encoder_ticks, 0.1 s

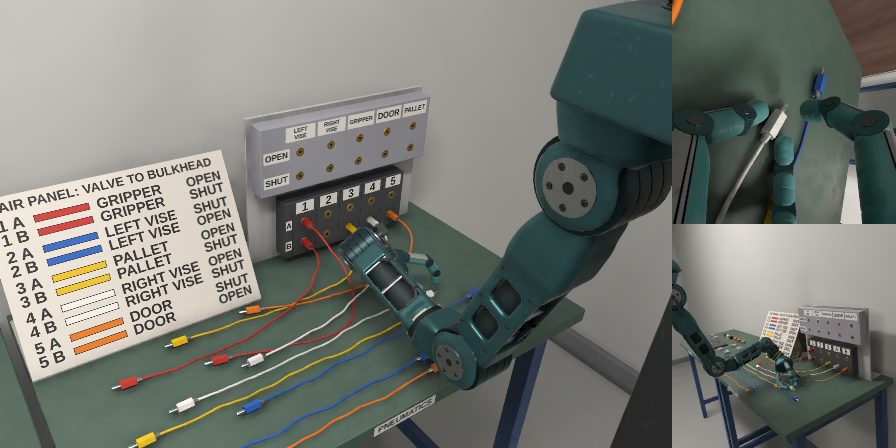R joints -5 13 90 -38 -76 149, 481 -150 23, -16 -81 -56, -91 -10 41, 32, tips 0 -24 152, 21 12 152, -21 12 152. Torso joints 705. Base. Camera -265 531 739, 74 -45 -50, -50 -86 5
1994,2201,3069,1620,1182,3744,32,0,-24,152,21,12,152,-21,12,152,705,0,0,2048

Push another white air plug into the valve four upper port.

1996,2198,3061,1619,1192,3750,25,0,-20,152,17,10,152,-19,11,152,705,0,0,2048
